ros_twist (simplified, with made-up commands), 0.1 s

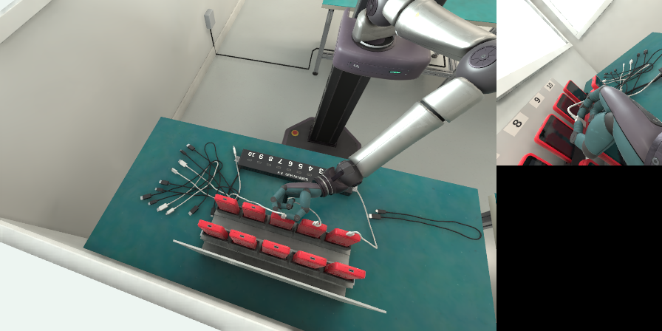R 699 -152 152, 97 -22 -9, -21 -98 5, 1, tips 18 35 106, 19 56 108, 7 45 63, -10 43 56, -22 42 51. Base. Camera 855 -162 754, -42 -18 -89, -29 96 -6

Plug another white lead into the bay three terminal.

twist: {linear: {x: 0.007, y: -0.005, z: 0.000}, angular: {x: 0.00, y: 0.00, z: 0.00}}
gripper: {position: 0.000}
thumb: {thumb_x: 0.009, thumb_y: -0.050, thumb_z: 0.020}
index: {index_x: -0.008, index_y: 0.070, index_z: 0.041}
middle: {middle_x: 0.000, middle_y: 0.000, middle_z: 0.000}
ring: {ring_x: 0.000, ring_y: 0.000, ring_z: 0.000}
little: {little_x: 0.000, little_y: 0.000, little_z: 0.000}
cmd_vel: {linear: {x: 0.000, y: 0.000}, angular: {z: 0.00}}
